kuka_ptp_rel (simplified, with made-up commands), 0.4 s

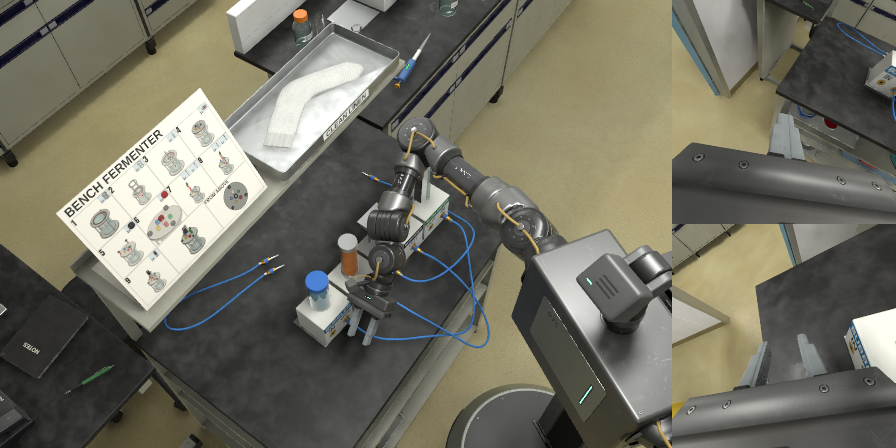R joints 59 80 -79 132 -29 -18 -81, 457 -305 160, 55 48 -68, 49 -85 -20, 38. L joints 72 37 -85 130 -47 -50 -66, 510 69 179, 60 -50 -62, -64 -77 0, 0. Torso joints 762. Base. Camera 653 345 1659, -14 -54 -83, -94 35 -7

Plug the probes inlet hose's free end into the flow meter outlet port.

R: PTP_REL {A1 0.00, A2 0.01, A3 0.03, A4 -0.18, A5 -0.07, A6 0.21, A7 -0.01}
L: PTP_REL {A1 -0.05, A2 -0.06, A3 0.05, A4 -0.31, A5 0.13, A6 0.22, A7 -0.21}
L: GRIP(0.1)
SET_base({forward -0.1, left 0.0, turn_left -11.29})
